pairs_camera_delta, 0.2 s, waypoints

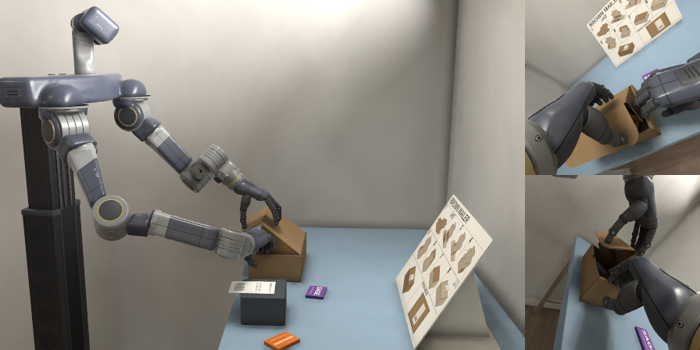R -16 238 1637, 22 71 67, 31 -70 64, 31, tips 15 24 124, 21 70 125, 4 71 125, -12 70 122, -27 72 109. L -6 144 1690, 14 97 17, -99 13 10, 81, tips 15 2 124, 21 -94 126, 4 -94 126, -13 -94 122, -28 -96 107. Base. Camera 1486, -1 -98 -20

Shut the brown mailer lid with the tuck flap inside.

R: position x=+1 y=+7 z=+2 rotation rx=-0.8 ry=-0.1 rz=+0.7 grip=-2 thumb thumb_x=+0 thumb_y=-1 thumb_z=+0 index index_x=+0 index_y=-1 index_z=+0 middle middle_x=+0 middle_y=-4 middle_z=+1 ring ring_x=+0 ring_y=+0 ring_z=+0 little little_x=+0 little_y=+1 little_z=+0 | L: position x=+13 y=+16 z=+2 rotation rx=-0.6 ry=+1.0 rz=-4.4 grip=-1 thumb thumb_x=+0 thumb_y=-1 thumb_z=+0 index index_x=+0 index_y=+0 index_z=+0 middle middle_x=+0 middle_y=+0 middle_z=+0 ring ring_x=+0 ring_y=+0 ring_z=+0 little little_x=+0 little_y=+0 little_z=+0 | base forward=+0 left=+0 turn_left=+0.0
